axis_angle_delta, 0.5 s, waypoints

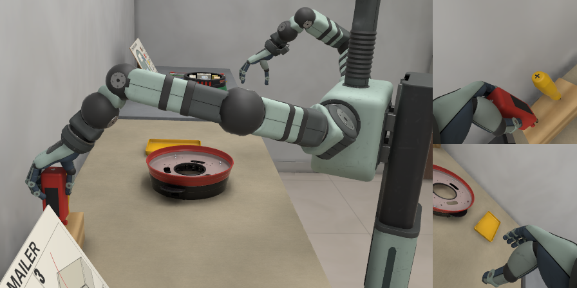R 431 -284 278, 0 0 -100, 97 26 0, 70, tips 12 -2 104, 17 81 106, 3 81 105, -11 81 102. L 538 600 191, 4 -3 -100, -85 -53 -2, 37, tips 14 -13 104, 18 -61 105, 3 -63 105, -11 -56 102. Base. Camera -103 1272 611, 37 -87 -33, -91 -41 5

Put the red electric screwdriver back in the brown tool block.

right position: 0.0 -0.1 0.0; rotation: 0.98 -0.21 -0.02 0.1; gripper: 7.1; thumb: 0.0 0.0 0.0; index: 0.0 0.0 0.0; middle: 0.0 0.0 0.0; ring: 0.0 0.0 0.0
left position: 0.0 -0.1 -1.1; rotation: -0.35 -0.94 0.07 0.1; gripper: 2.2; thumb: 0.0 -1.5 -0.3; index: -0.1 0.8 -0.2; middle: 0.0 0.6 -0.2; ring: 0.0 0.2 0.0
base: 0.0 0.0 0.0
